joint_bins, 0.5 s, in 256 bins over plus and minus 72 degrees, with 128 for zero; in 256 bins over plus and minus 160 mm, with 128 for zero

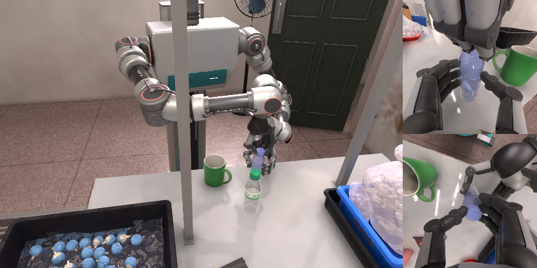R joints 82 -1 -80 72 -101 97 149, 507 101 884, 0 1 -100, -22 98 1, 19, tips 0 -12 140, 23 25 147, 0 25 147, -23 19 146. L joints -5 34 -22 115 -121 16 -119, 510 109 811, 76 -63 -16, -63 -77 1, 36, tips 0 29 144, 23 -25 146, 0 -25 146, -23 -25 146. Torso joints 611. Base. Camera 1173 -318 1475, -79 25 -57, 30 95 0

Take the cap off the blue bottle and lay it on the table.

129 128 126 128 130 127 92 8 128 128 128 128 128 128 128 128 128 128 128 128 128 128 128 128 128 128 128 43 128 128 128 128 128 128 128 128 128 128 128 128 128 128 128 128
